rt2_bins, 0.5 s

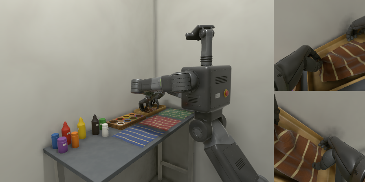R 656 -220 20, 0 6 -100, 97 23 1, 67, tips 14 5 124, 21 88 125, 4 88 125, -12 86 122, -27 84 111. L 603 -53 42, 14 -21 -97, -97 -23 -9, 0, tips 16 -46 121, 16 -59 126, 4 -54 123, -13 -51 122, -28 -53 110. Base. Camera -507 937 448, 77 -62 -16, -63 -77 -3

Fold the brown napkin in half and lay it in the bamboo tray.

0 131 129 127 127 127 128 172 129 140 126 128 120 127 128 120 127 128 124 128 128 125 128 131 130 128 127 128 128 254 128 128 128 128 128 128 128 128 128 128 128 128 128 128 128 128 128 128
